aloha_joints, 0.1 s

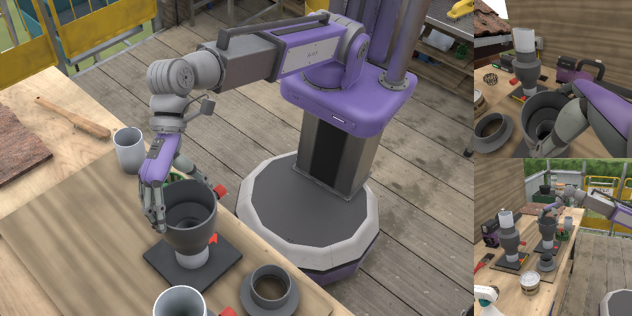R joints 1 110 158 28 -71 9, 760 105 1100, -1 52 -85, 100 1 0, 93, tips 16 -14 122, 22 109 117, 4 106 122, -13 103 120, -28 97 100. Torso joints 546. Base. Camera 1076 483 1779, -51 -42 -75, -63 77 0
[0.024, 1.919, 0.158, 0.483, -1.248, 0.156, 1.00, 0.016, -0.014, 0.122, 0.022, 0.109, 0.117, 0.004, 0.106, 0.122, -0.013, 0.103, 0.120, -0.028, 0.097, 0.100, 0.546, 0.000, 0.000, 0.000]

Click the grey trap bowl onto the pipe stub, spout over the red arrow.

[0.022, 1.898, 0.153, 0.483, -1.229, 0.148, 0.98, 0.012, 0.030, 0.120, 0.019, 0.071, 0.123, 0.007, 0.077, 0.123, -0.011, 0.092, 0.123, -0.028, 0.097, 0.100, 0.547, 0.000, 0.000, 0.000]
